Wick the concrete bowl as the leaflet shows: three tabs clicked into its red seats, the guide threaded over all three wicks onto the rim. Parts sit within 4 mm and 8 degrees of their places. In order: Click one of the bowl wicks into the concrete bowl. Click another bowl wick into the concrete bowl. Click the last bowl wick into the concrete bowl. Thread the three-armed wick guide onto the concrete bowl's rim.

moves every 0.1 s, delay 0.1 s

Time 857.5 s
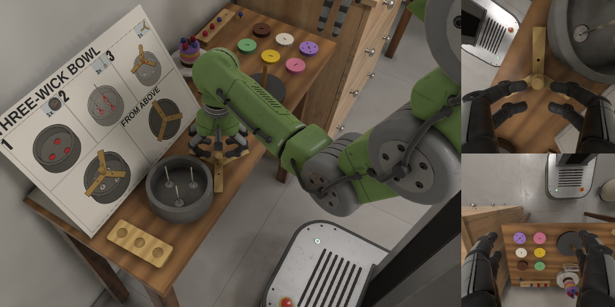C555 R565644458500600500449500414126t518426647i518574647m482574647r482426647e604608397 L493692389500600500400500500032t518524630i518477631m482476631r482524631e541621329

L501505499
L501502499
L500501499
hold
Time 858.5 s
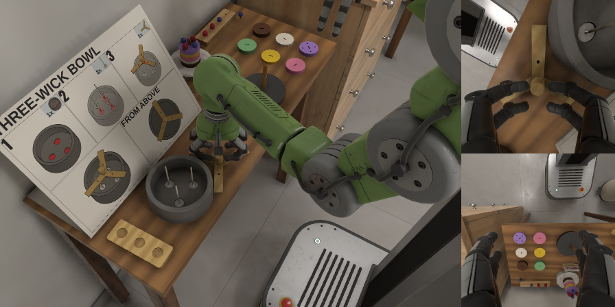C555 R565644458500600500449500414126t518426647i518574647m482574647r482426647e604608397 L493694389500600500400500500022t518519631i518481631m482480631r482520631e541621329

Lt500500498i500504497m500502497r500498497
Lt500498497i500507495m500503496r500497496
L501495500i500506497
L501487500t500495498i500507497m500506498r500495498
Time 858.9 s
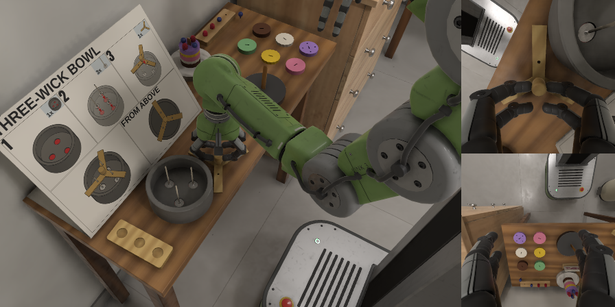C555 R565644458500600500449500414126t518426647i518574647m482574647r482426647e604608397 L493694389500600500400500500016t518517630i518485629m482486628r482514628e541621329

L500477499t500494498r500496499
L501466499i500508498m500503500r500497500
L501458499t500494498m500502500r500498500
L501455499i500509497
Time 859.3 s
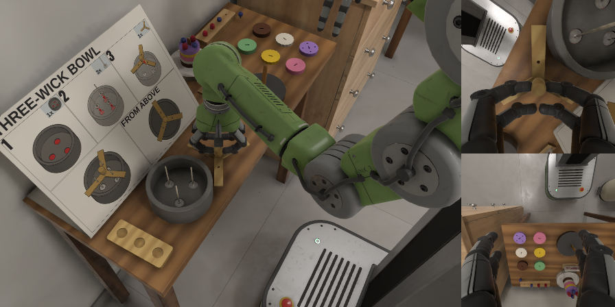C555 R565644458500600500449500414126t518426647i518574647m482574647r482426647e604608397 L493685389499600500400499500015t518515630i518485630m482491626r482509626e541621328

L498458497
L493466494
L485477486
L476487475499501499500
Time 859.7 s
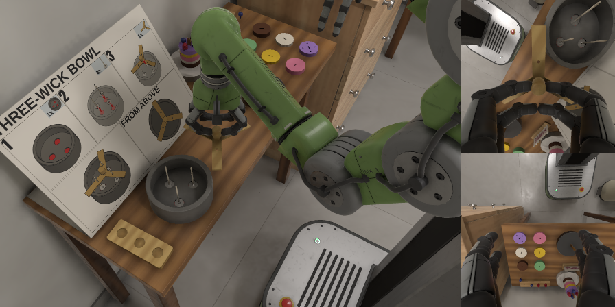C555 R565644458500600500449500414126t518426647i518574647m482574647r482426647e604608397 L491666387499600501400499500015t518515630i518485631m482492627r482508627e540618329

L471493469
L470498468500501500500
L473501471500501500500
L478504476499501500500
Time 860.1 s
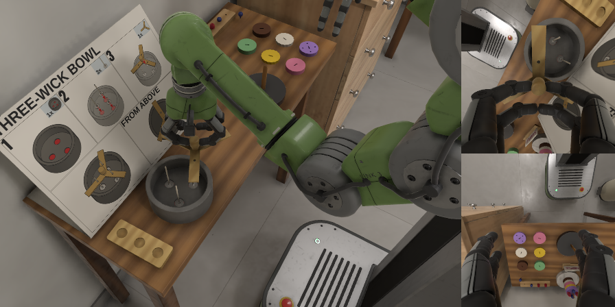C555 R565644458500600500449500414126t518426647i518574647m482574647r482426647e604608397 L478664374500600501400500501015t518515630i518485631m482492627r482508627e536617327

L485506483499501501500
L492508491
L497508496
L499506498
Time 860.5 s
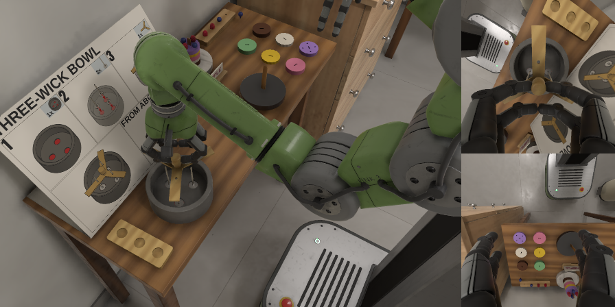C555 R565644458500600500449500414126t518426647i518574647m482574647r482426647e604608397 L472666368500600500400500503015t518515630i518485631m482492627r482508627e535617326

L501504499
L501501500
hold
hold
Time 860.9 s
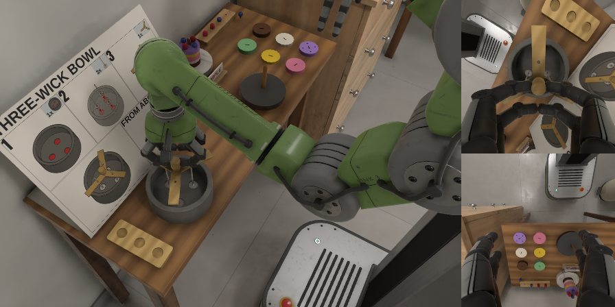C555 R565644458500600500449500414126t518426647i518574647m482574647r482426647e604608397 L472668368500600500400500503015t518515630i518485631m482492627r482508627e535618326

L501500499
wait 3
L501501499500501500500
L502502498500502500500
L501503499
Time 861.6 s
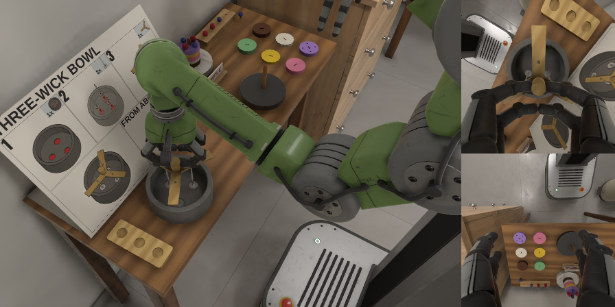C555 R565644458500600500449500414126t518426647i518574647m482574647r482426647e604608397 L472669368500600500400500504015t518515630i518485631m482492627r482508627e536618326

L501504499
L501504499
L501504499
L500503500
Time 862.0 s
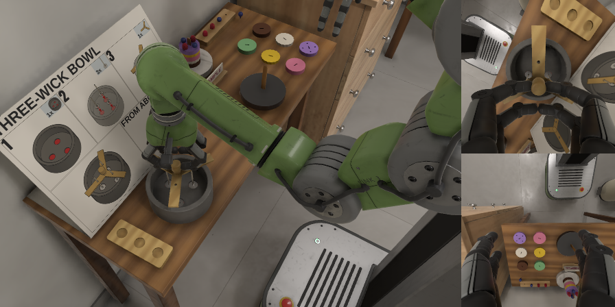C555 R565644458500600500449500414126t518426647i518574647m482574647r482426647e604608397 L472671367500600500400500504015t518515630i518485631m482492627r482508627e536618325

L501503500
L501502499
L501502499
hold
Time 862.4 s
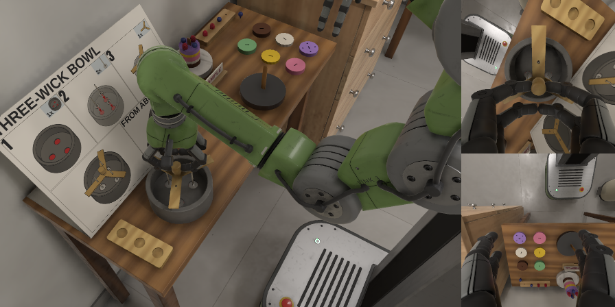C555 R565644458500600500449500414126t518426647i518574647m482574647r482426647e604608397 L472672368500600500400500504015t518515630i518485631m482492627r482508627e536618325

hold
hold
L500502499
L500506499
L501508500
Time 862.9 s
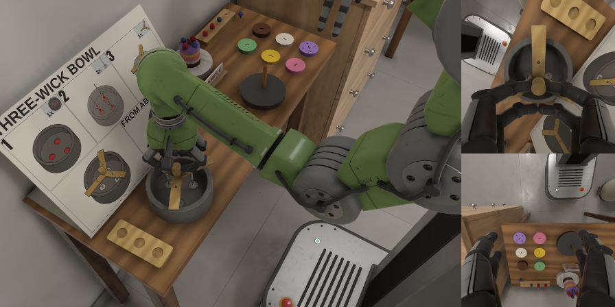C555 R565644458500600500449500414126t518426647i518574647m482574647r482426647e604608397 L472673367500600500400500504015t518515630i518485631m482492627r482508627e536618325

L501509500
L501511499
L500511499
L500508499
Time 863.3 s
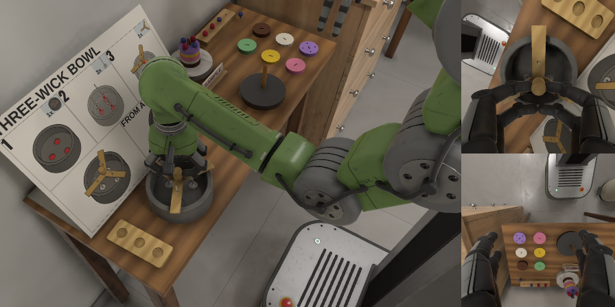C555 R565644458500600500449500414126t518426647i518574647m482574647r482426647e604608397 L472679368500600500400500504015t518515630i518485631m482492627r482508627e536619325

L501505499
L501502499
hold
hold
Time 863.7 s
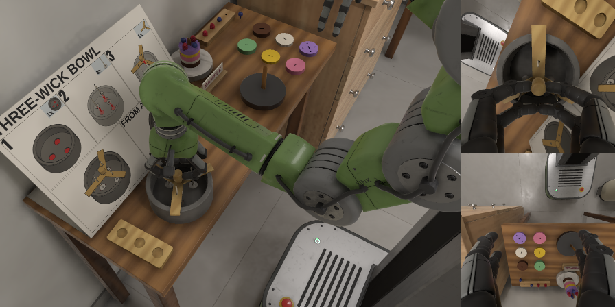C555 R565644458500600500449500414126t518426647i518574647m482574647r482426647e604608397 L472680368500600500400500504014t518515630i518485631m482492627r482508627e536619325

Lt500496498i500507496
L501500499t500499499i500503499
Lt500501500i500499500m500499500r500501500
Lt500501500m500498500r500502500
Lt500502500i500498500m500497500r500503500
L501499499t500502500i500498500m500497500r500503500
L500493499t500506501i500494500m500492501r500507501
L500484500t500510500i500489500m500486503r500514503
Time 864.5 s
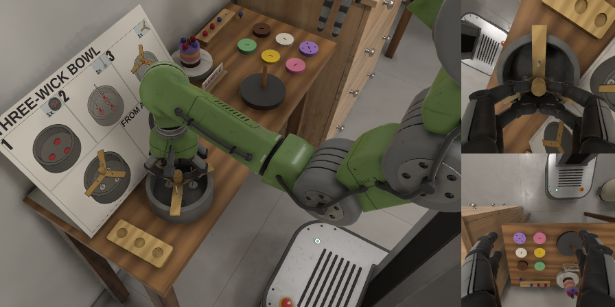C555 R565644458500600500449500414126t518426647i518574647m482574647r482426647e604608397 L472680367500600500400500504019t518518630i518483631m482490627r482510627e537620325

L501473500t500508500i500492500m500486503r500514503
L502465499
L504460497m500495502r500505502
L508458495m500497501
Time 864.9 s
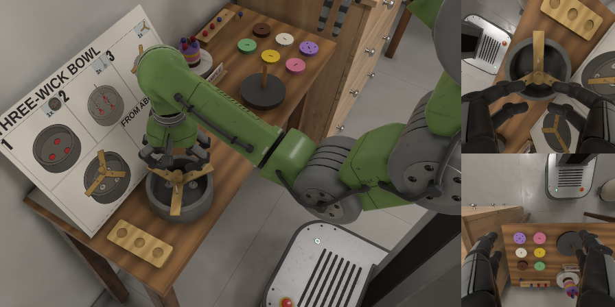C555 R565644458500600500449500414126t518426647i518574647m482574647r482426647e604608397 L472669367499600500400499504037t518527630i518474631m482476629r482524629e536618325

L511461493t500499500r500501501
L513467492r500501500
L511477494
L508486496
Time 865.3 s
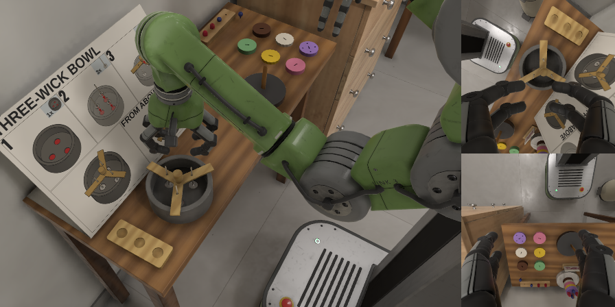C555 R565644458500600500449500414126t518426647i518574647m482574647r482426647e604608397 L477653365499600501400499504037t518527630i518474631m482474630r482526631e538614324

L504494497
hold
hold
hold
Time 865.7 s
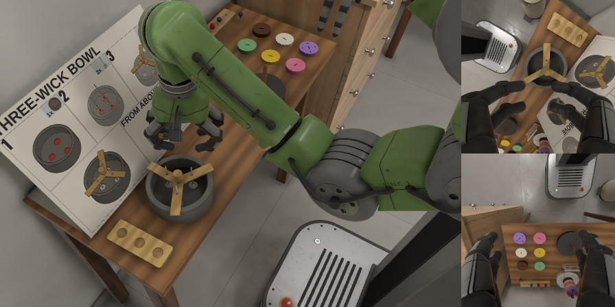C555 R565644458500600500449500414126t518426647i518574647m482574647r482426647e604608397 L478649364500600500400500504037t518526630i518474631m482474630r482526631e539612323

hold
L502499499
L502500498
hold
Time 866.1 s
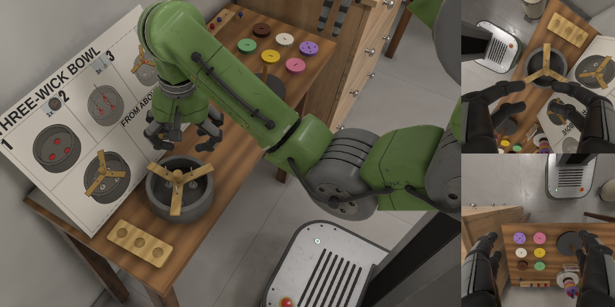C555 R565644458500600500449500414126t518426647i518574647m482574647r482426647e604608397 L479649364500600500400500504037t518526630i518474631m482474630r482526631e539612323

hold
hold
hold
hold
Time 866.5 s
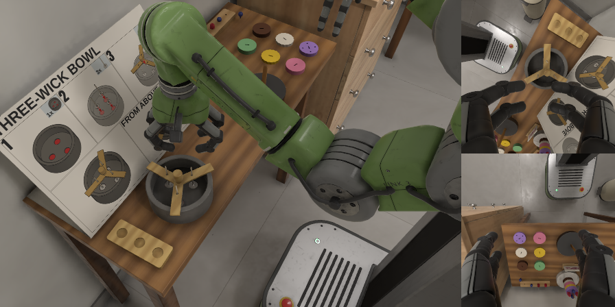C555 R565644458500600500449500414126t518426647i518574647m482574647r482426647e604608397 L479649363500600500400500504037t518526630i518474631m482474630r482526631e539612323

hold
hold
hold
hold
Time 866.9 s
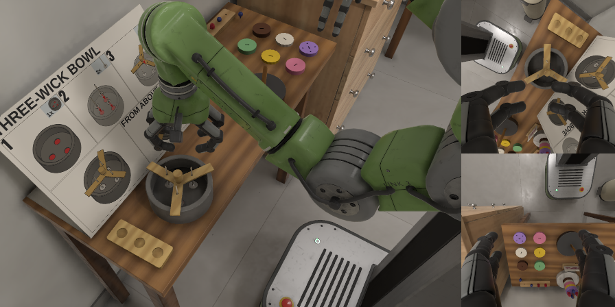C555 R565644458500600500449500414126t518426647i518574647m482574647r482426647e604608397 L479649363500600500400500504037t518526630i518474631m482474630r482526631e539612323

done
